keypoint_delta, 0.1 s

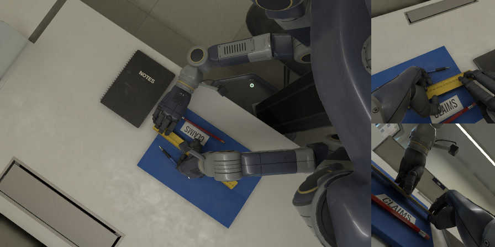R -57 910 62, -41 68 -61, -28 -73 -63, 0, tips 16 39 124, 21 54 125, 3 52 125, -13 49 122, -27 50 109. L 7 924 3, -8 83 55, 56 -42 71, 18, tips 17 -23 107, 17 -68 108, 6 -44 68, -10 -41 60, -22 -40 54. Camera 943, 0 100 9, 100 0 0

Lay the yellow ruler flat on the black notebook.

R500500500500500500500500500t502516493i500493497m500496498r500498499l500500500 L500500500498502497503499504t500499500i500503499m500500499r500500500l500500499
